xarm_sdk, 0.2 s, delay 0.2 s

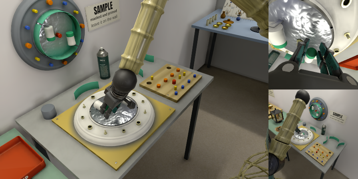R 772 -192 68, 39 -27 -88, 56 83 -1, 34. Base. Camera 578 494 691, 9 -80 -59, -100 -9 -3
arm.set_servo_cartesian([772.2, -192.4, 68.4, -179.5, 28.6, 146.0])
arm.set_gripper_position(260)
base.move(0.0, 0.0, 0.0)

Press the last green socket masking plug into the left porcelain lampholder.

arm.set_servo_cartesian([772.5, -191.6, 68.0, -179.5, 29.7, 146.0])
arm.set_gripper_position(338)
base.move(0.5, 0.0, 0.0)
